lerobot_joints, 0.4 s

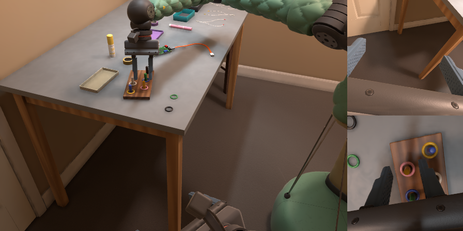R joints -40 89 45 113 -78 78 -33, 626 -577 67, 20 27 -94, 81 -58 0, 39. L joints 51 7 -18 88 76 -90 140, 891 -34 140, 9 -88 -47, -100 -9 -2, 110. Torso joints 461. Camera 1052 210 591, -45 -64 -62, -82 58 0
{"right_j1.pos": -39.7, "right_j2.pos": 89.2, "right_j3.pos": 44.6, "right_j4.pos": 112.7, "right_j5.pos": -78.5, "right_j6.pos": 77.7, "right_j7.pos": -33.2, "right_grip.pos": 36, "left_j1.pos": 51.2, "left_j2.pos": 7.3, "left_j3.pos": -18.1, "left_j4.pos": 88.2, "left_j5.pos": 75.6, "left_j6.pos": -89.9, "left_j7.pos": 139.9, "left_grip.pos": 100, "t1.pos": 461.5}

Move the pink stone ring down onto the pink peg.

{"right_j1.pos": -40.5, "right_j2.pos": 89.0, "right_j3.pos": 43.1, "right_j4.pos": 112.8, "right_j5.pos": -79.4, "right_j6.pos": 75.7, "right_j7.pos": -33.6, "right_grip.pos": 36, "left_j1.pos": 51.2, "left_j2.pos": 7.3, "left_j3.pos": -18.1, "left_j4.pos": 88.2, "left_j5.pos": 75.6, "left_j6.pos": -89.9, "left_j7.pos": 139.9, "left_grip.pos": 100, "t1.pos": 461.5}
